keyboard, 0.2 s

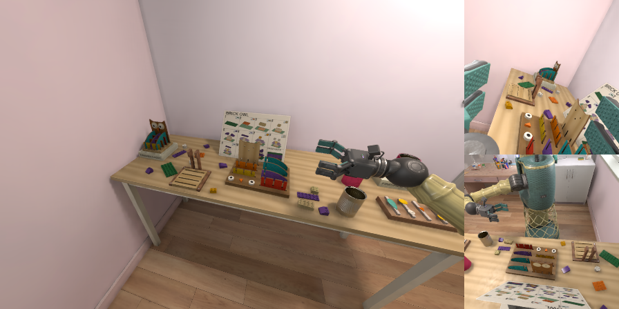R 291 286 442, -92 0 39, 39 -11 92, 112. Base. Head -8 33. Camera 571, 0 54 84, 100 0 0

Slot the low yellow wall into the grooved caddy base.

> a4 r19 w14 i1 e1 j3
